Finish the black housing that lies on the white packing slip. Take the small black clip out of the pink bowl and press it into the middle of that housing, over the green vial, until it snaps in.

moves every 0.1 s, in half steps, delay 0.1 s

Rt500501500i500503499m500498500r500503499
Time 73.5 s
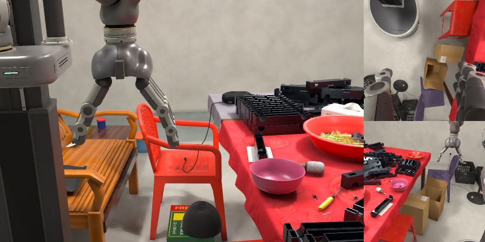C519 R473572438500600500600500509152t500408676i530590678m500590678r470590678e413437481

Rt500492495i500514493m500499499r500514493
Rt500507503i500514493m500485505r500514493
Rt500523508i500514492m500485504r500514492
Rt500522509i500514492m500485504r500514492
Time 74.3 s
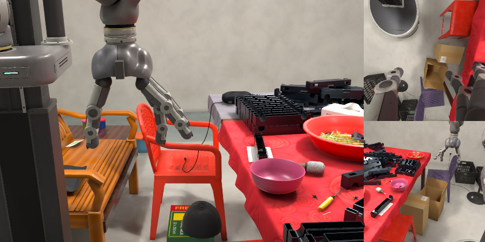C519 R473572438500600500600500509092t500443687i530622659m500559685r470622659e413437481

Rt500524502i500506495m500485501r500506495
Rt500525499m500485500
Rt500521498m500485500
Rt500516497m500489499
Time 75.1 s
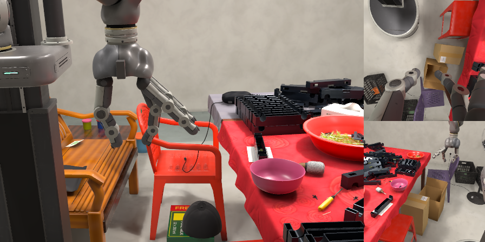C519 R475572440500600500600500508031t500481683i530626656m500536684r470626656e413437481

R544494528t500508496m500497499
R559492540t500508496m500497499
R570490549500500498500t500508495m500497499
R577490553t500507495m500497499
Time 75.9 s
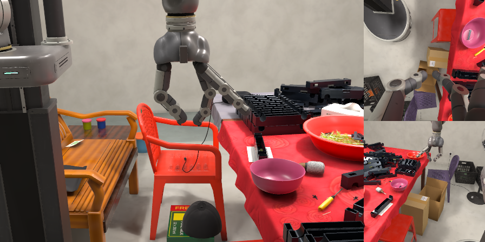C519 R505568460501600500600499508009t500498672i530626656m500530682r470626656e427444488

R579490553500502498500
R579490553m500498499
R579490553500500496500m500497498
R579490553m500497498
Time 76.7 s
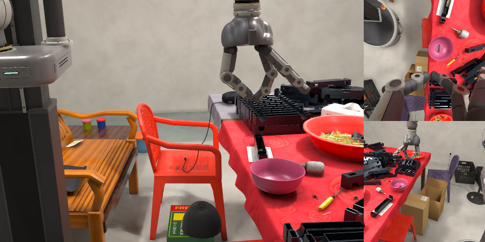C519 R543564486502600500600498507000t500502668i530626656m500525678r470626656e447461498

R578490551500500496500
R572492549
R559492540
R545494530
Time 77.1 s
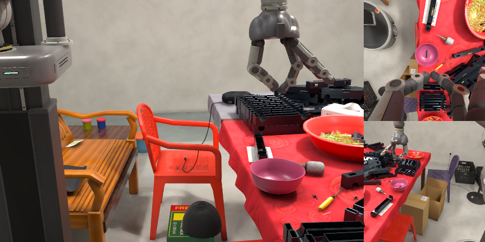C519 R558562496504600500600496507000t500502668i530626656m500525678r470626656e457475504

R530496519
R515498511
hold
hold
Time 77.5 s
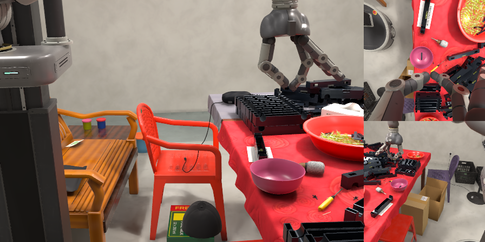C519 R561562498504600501600496507000t500502668i530626656m500525678r470626656e460482506

hold
hold
R500500500
R500508500e500508504
R500520500e500518504
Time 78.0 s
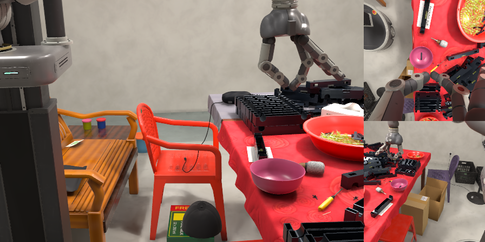C519 R561562498504600501600496507000t500502668i530626656m500525678r470626656e460482506

R500530500e500530502
R500540500e500536500
R498546500e500538500
R498544500e500538500
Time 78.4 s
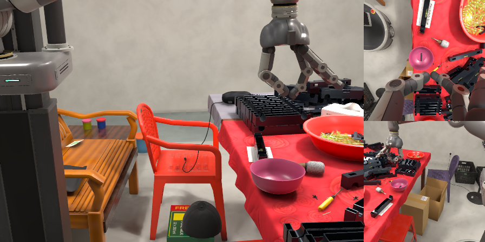C519 R561571498504600501600496507000t500502668i530626656m500525678r470626656e460490507

R500538500e500538500
R500534500e500536500
R500532500e498534500
R500532500e498534500
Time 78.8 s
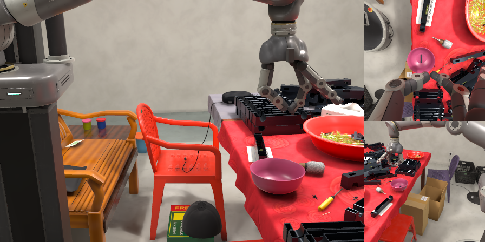C519 R561579498504600501600496507000t500502668i530626656m500525678r470626656e460498507

R500532500e498534500
R498534500e498534500
R498538500e500536500
R500536500e500538500
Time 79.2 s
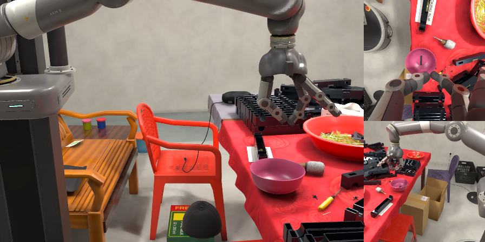C519 R561588498504600501600496507000t500502668i530626656m500525678r470626656e460506506

R500534500e500536500
R500534500e500536500
R500534500e500534500
R500530500e498532500
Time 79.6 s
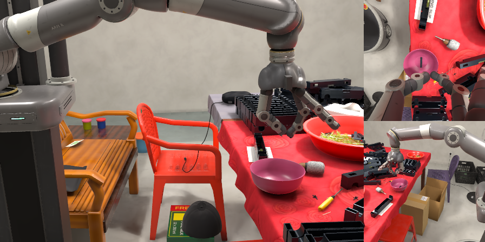C519 R561595498504600501600496507000t500502668i530626656m500525678r470626656e460514506

R498530500e498532502
R498524500e498532502
R500512500e498522500
Re498508500
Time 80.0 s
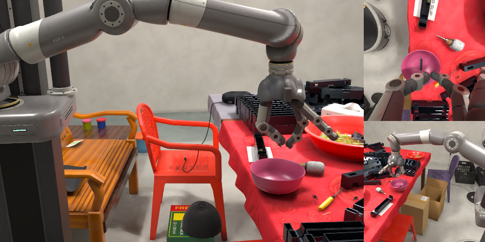C519 R561601498504600501600496507000t500502668i530626656m500525678r470626656e460520507

hold
hold
R500504500
R498510500
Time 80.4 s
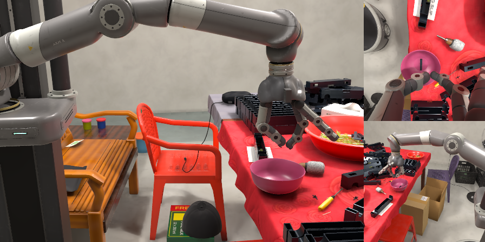C519 R561601498504600501600496507000t500502668i530626656m500525678r470626656e460520507

R494520499500500502500
R492538499499500506500
R490554499499500508500
R488564499499500508500
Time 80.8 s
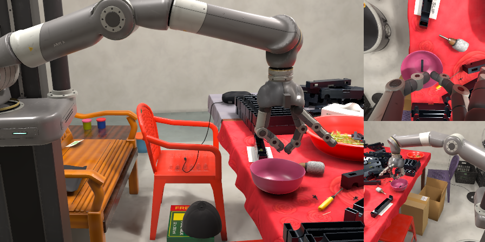C519 R560607498501600500600499507000t500502668i530626656m500525678r470626656e462525507

R486562499499500508500
R488556499499500508500
R492548499
R496534500
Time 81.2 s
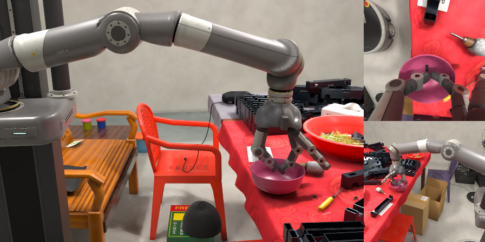C519 R557621498495600500600505508000t500502668i530626656m500525678r470626656e464532507

R498522500500500500500
R500516500
R500512500
R500506500
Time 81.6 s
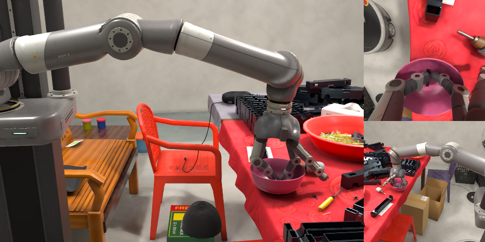C519 R557625498495600500600505508000t500502668i530626656m500524678r470626656e464534507

hold
hold
Rm500501502
hold
R500502498500500496500
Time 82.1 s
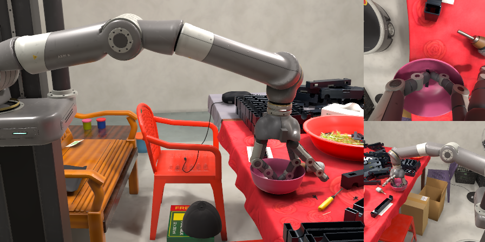C519 R557625498495600500600505508000t500502668i530626656m500523678r470626656e464534507

R500502498501500492500m500503502
R500502500501500490500m500505501
R504502500501500488500m500507501
R508502501501500488500m500506500
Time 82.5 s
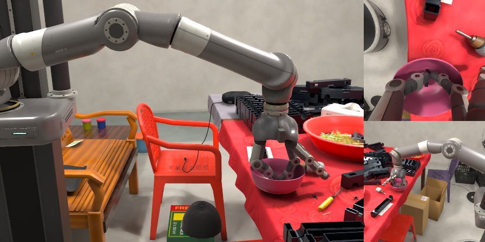C519 R558625498504600500600496508001t500502668i530626656m500526679r470626656e462526505

R508500501501500490500m500505500
Rm500501499
R502498502500500498500m500498499
Rm500496499
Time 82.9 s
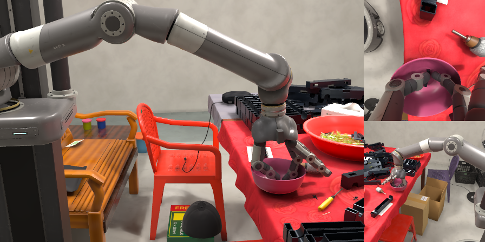C519 R559626498508600501599492508003t500502668i530626656m500528678r470626656e461523504

R500500500
hold
Rm500495501
hold
Rm500495501
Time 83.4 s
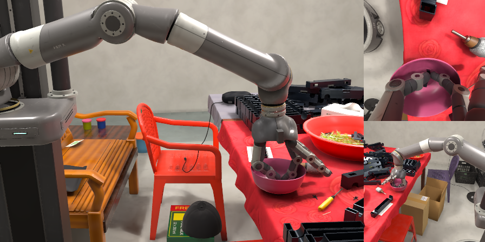C519 R559626498508600501599492508000t500502668i530626656m500522678r470626656e461523504

Rm500495501
Rt500499501
Rt500498502m500495501
Rt500498502
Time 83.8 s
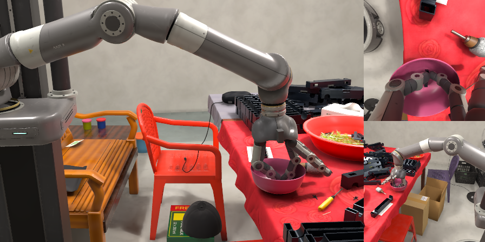C519 R559625498508600501599492508000t500500669i530626656m500520680r470626656e461523504

Rt500498502m500494500
Rm500494499
hold
Rt500501500
Rt500502499
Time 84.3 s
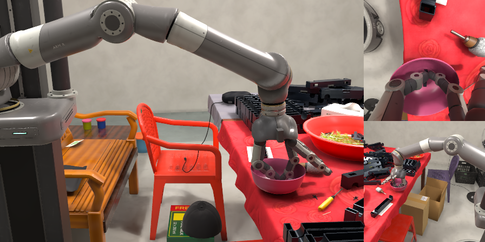C519 R559625498508600501599492508000t500499670i530626656m500517681r470626656e461523504

Rt500502498m500495500
Rt500503497
Rt500504496m500495499
R498502500m500495499
hold
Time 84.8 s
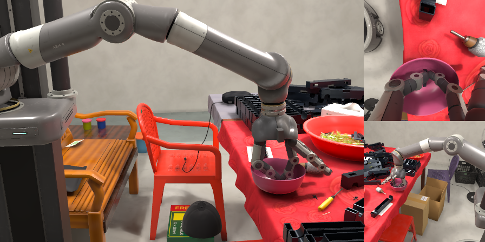C519 R559625498508600501599492508000t500500669i530626656m500516681r470626656e461523504

R498500500t500503499
hold
R500498500t500501500
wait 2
Rm500504499
hold
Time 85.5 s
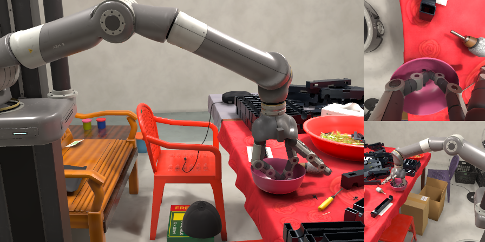C519 R559625498508600501599492508000t500500669i530626656m500516681r470626656e461523504

Rm500505499
Rm500505499
Rm500505499
Rm500505499
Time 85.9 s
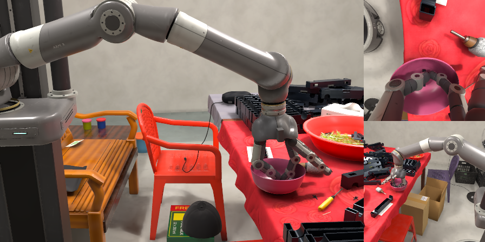C519 R559625498508600501599492508000t500501668i530626656m500523680r470626656e461523504

Rm500502499
Rm500500499
hold
Rm500500499
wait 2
R494500499499498506500
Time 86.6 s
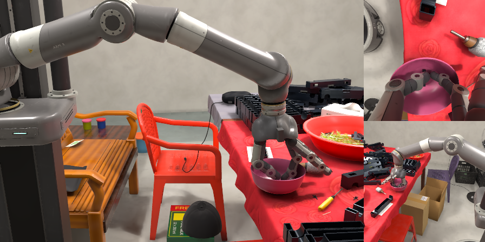C519 R559625498508600501599492508000t500501668i530626656m500524678r470626656e461523504

R490500499499498512500
R492502499499498512500
R494504497499498510500
R498504498500498502500
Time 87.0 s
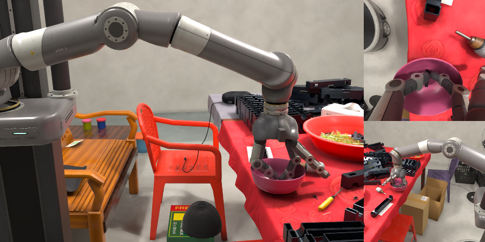C519 R557625497500600500600500509000t500501668i530626656m500525678r470626656e463529505

R502504500501500494500
R504500502501500492500
R506502503501500492500
R508502501501500492500
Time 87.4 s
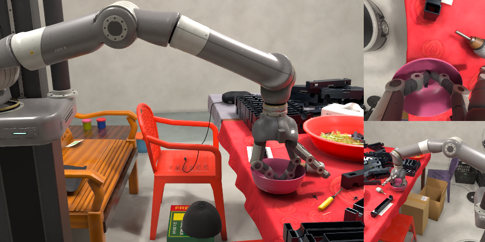C519 R558626498505600501599495510000t500502668i530626656m500524678r470626656e462525505

R508500501t500499501
R504500500500500498500t500498502
hold
Rt500498502
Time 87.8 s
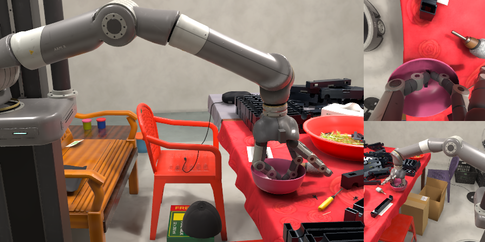C519 R560625498507600501599493510000t500501669i530626656m500524678r470626656e461525504

Rt500497502
Rt500497502
Rt500497502
hold
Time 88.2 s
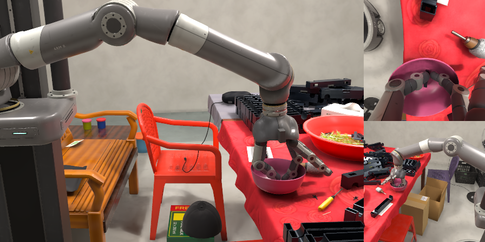C519 R560625498507600501599493510001t500500670i530626656m500524678r470626656e461524504

hold
Rt500500499m500495501
R500504500t500501499
Rt500501499
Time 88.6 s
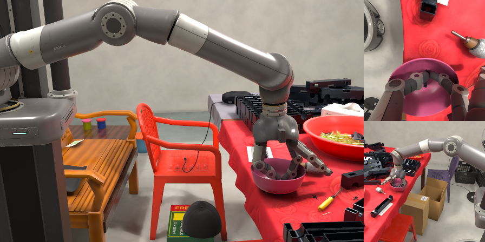C519 R560625498507600501599493510000t500500669i530626656m500521679r470626656e461525504

Rt500501500m500495501
hold
Rm500495501
Rt500501500m500495500
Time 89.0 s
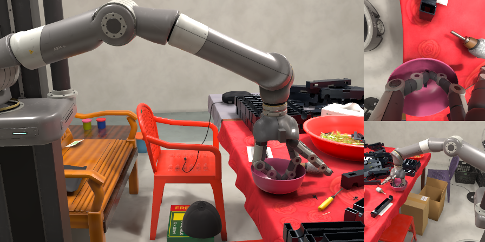C519 R560625498507600501599493510000t500500669i530626656m500519680r470626656e461524504

Rt500501500m500494500
hold
Rt500502499m500495499
Rt500502498
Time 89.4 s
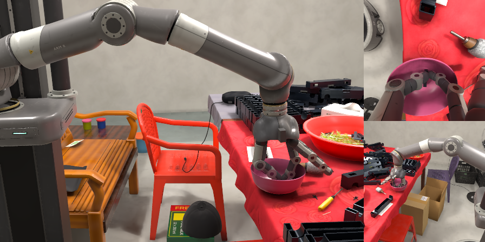C519 R560625498508600501599492510000t500499670i530626656m500518681r470626656e461524504

hold
Rt500503497
hold
hold
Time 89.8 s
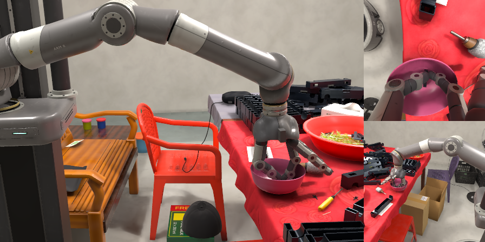C519 R560625498508600501599492510000t500500669i530626656m500518681r470626656e461524504

Rt500503499
hold
hold
Rt500502499
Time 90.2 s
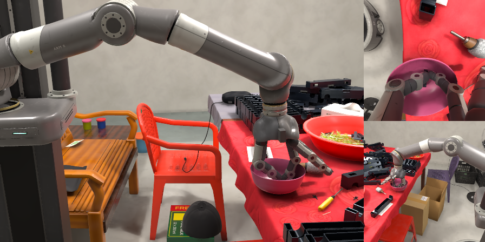C519 R560625498508600501599492510000t500501669i530626656m500518681r470626656e461524504

hold
Rt500501499
R498504500
hold
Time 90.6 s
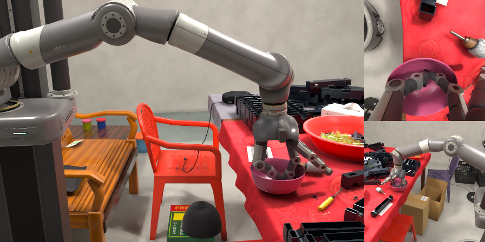C519 R560625498508600501599492510000t500500669i530626656m500518680r470626656e461524504

R498502500
R498500500
R498500500
R498498500
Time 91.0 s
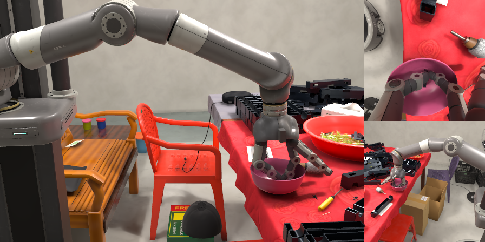C519 R560625498507600501599493510000t500500669i530626656m500517681r470626656e461524504

R498496500
R500494500
R500496500
hold
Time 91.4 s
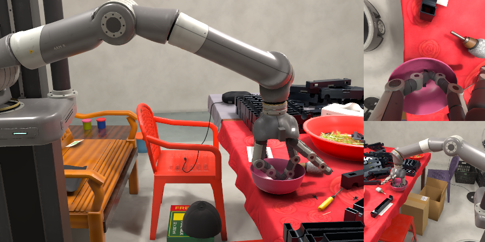C519 R560624498507600501599493510000t500500669i530626656m500517681r470626656e461524505

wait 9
R500496500
R500492500
R500488500
R498482500
